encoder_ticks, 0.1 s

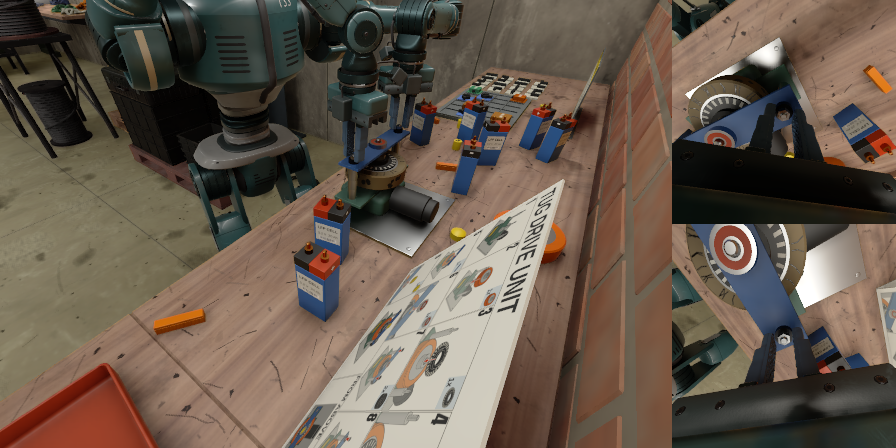R joints 139 -13 -133 99 -29 47 152, 359 62 1034, -1 1 -100, 100 6 -1, 21. L joints 87 71 -80 138 -86 95 -136, 302 247 1034, 0 0 -100, 40 92 0, 21. Torso joints 440. Base. Camera 789 -303 1315, -62 46 -64, 59 80 1
3633,1902,533,3179,1720,2580,3773,21,3035,2856,1140,3623,1075,3131,501,21,440,0,0,2048

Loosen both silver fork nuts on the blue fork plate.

3633,1902,534,3179,1720,2579,3774,0,3034,2857,1140,3624,1075,3131,501,0,441,0,0,2048
